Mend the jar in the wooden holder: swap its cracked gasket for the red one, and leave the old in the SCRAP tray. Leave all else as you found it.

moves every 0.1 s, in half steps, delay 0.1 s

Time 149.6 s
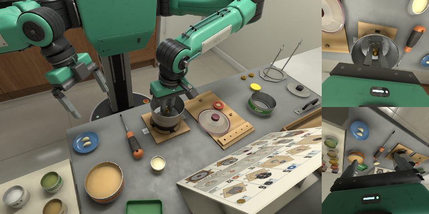C547 R454597337534593484543500590110e344565345 L508619351500600500411500455018e574550417

R502498504
R507500511503502497500
R513506522509502492500e503502500
R524510533517504489500e504498498
R532512545524506487500e505496497
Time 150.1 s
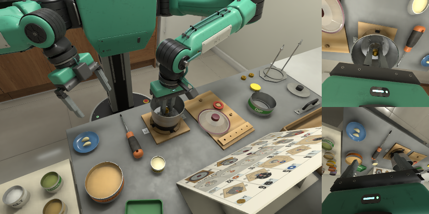C547 R456598340537592488544494590110e344565345 L508619351500600500410500455018e574550417

R541514560533510483500e509498495
R546512573541512479500e509502495
R551508582549516476500e509506495
R554504588558522478500e511504493
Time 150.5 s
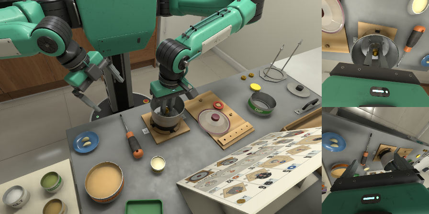C547 R465601353549587508548466581110e346564345 L508619351500600500410500455018e574551417

R556496592566526477500e511506493
R556488589575532479500e508506494
R555480583582538483500e511502493
R553474571587544487500e512500495
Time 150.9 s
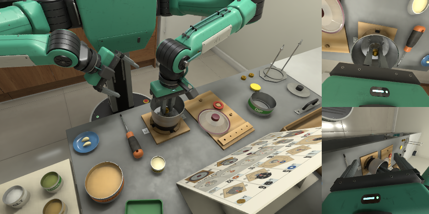C547 R475600369563570532553430549110e347565343 L508619351500600500410500455018e574550417

R553470555591548491500e511504493
R550470534596552495500e511504493
R545476512597556500500e508508494
R539488491595560505500e512510495
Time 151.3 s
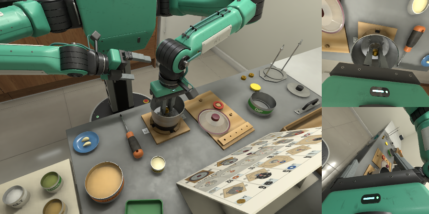C547 R487595380583535543551420467110e350564342 L508619351500600500410500455018e574550417

R533502473594560506500e512508495
R525516458592562509500e511506493
R515536448588564514500e509504492
R504542446576562512500e511502493
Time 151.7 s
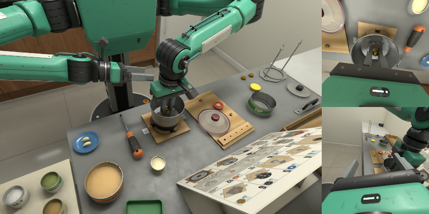C547 R493597373596518520525468409110e352565341 L508619351500600500410500455018e574550417

R497526448548548511500e508480496
R495504456521534510500e511458499
R495488462506526505500e513446500
R494488466502522504500e512450502
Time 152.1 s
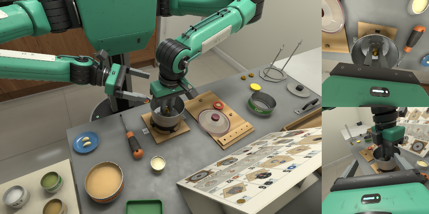C547 R492601363597522496497498400110e354561341 L508619351500600500410500455018e574551417

R495488469502518504500e507458504
R493488474502516504500e509464505
R494490479500514503500e507470504
R494492485500510503500e505478504
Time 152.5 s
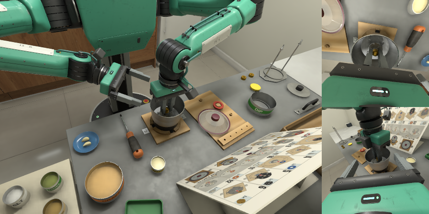C547 R491599355595525482481500402110e355552342 L508619351500600500410500455018e574551417

R496494492500506500500e506488502
R498498499500504500500e501494498
R500498503
hold
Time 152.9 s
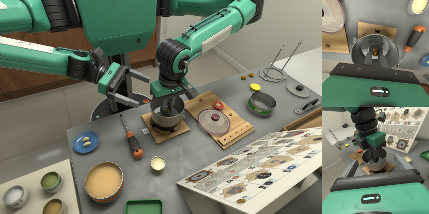C547 R490598353594526478477500403110e356549342 L508619351500600500410500455018e574551417

hold
R502504501
R509534505
R518568507
R524586509
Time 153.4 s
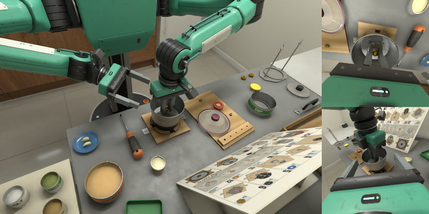C547 R491601353594526477477500403110e357551341 L508619351500600500410500455018e574551417

R525584508
R533564504
R541542498
R549526494e559516482
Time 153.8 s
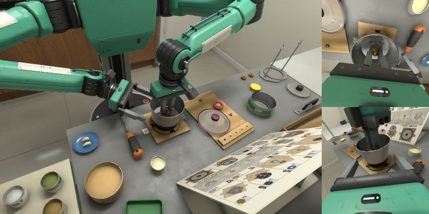C547 R496618354594526478477500403110e366565335 L508619351500600500410500455018e574551417

R550516493e560506485
R543510492
R535508493
R532506496
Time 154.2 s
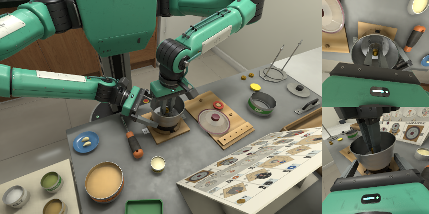C547 R506622352594526478477500403110e378568332 L508619351500600500410500455018e574551417

R529506496
R520504498
hold
hold
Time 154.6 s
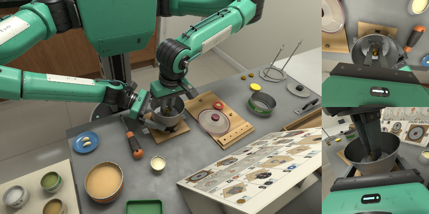C547 R512624350594526478477500403110e384569331 L508619351500600500410500455018e574551417

R499496502499500502460
R499496502499500502460
R500498503500500500460
R500498503498500499490
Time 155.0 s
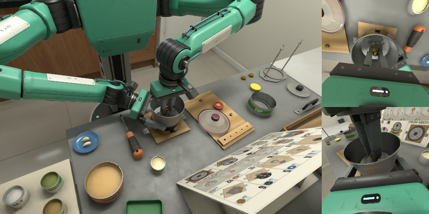C547 R512624350594526478477500403106e384568331 L508619351500600500410500455018e574551417

R500498503498500499490
R500500503500500500490
R500504503
hold
